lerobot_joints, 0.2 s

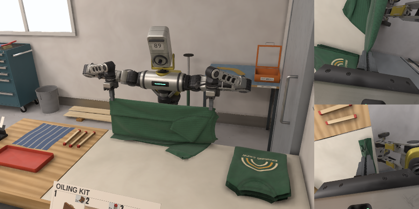R joints 128 72 -96 130 -61 105 -28, 285 -263 1066, -1 0 -100, -100 0 1, 4. L joints 127 87 -94 125 -67 116 -47, 278 357 1066, -1 0 -100, -100 0 1, 5. Torso joints 370. Base. Camera 1726 554 1729, -86 -31 -40, -32 95 -4
{"right_j1.pos": 127.6, "right_j2.pos": 71.5, "right_j3.pos": -95.6, "right_j4.pos": 130.2, "right_j5.pos": -60.7, "right_j6.pos": 105.1, "right_j7.pos": -28.2, "right_grip.pos": 3, "left_j1.pos": 127.0, "left_j2.pos": 87.0, "left_j3.pos": -93.9, "left_j4.pos": 125.0, "left_j5.pos": -67.5, "left_j6.pos": 115.7, "left_j7.pos": -46.7, "left_grip.pos": 4, "t1.pos": 370.2, "forward.pos": 0.0, "left.pos": 0.0, "turn_left.pos": 0.0}

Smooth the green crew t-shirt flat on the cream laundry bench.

{"right_j1.pos": 127.4, "right_j2.pos": 71.6, "right_j3.pos": -95.6, "right_j4.pos": 130.3, "right_j5.pos": -60.9, "right_j6.pos": 105.0, "right_j7.pos": -28.2, "right_grip.pos": 1, "left_j1.pos": 126.9, "left_j2.pos": 87.1, "left_j3.pos": -93.9, "left_j4.pos": 125.1, "left_j5.pos": -67.6, "left_j6.pos": 115.6, "left_j7.pos": -46.7, "left_grip.pos": 6, "t1.pos": 370.2, "forward.pos": 0.0, "left.pos": 0.0, "turn_left.pos": 0.0}
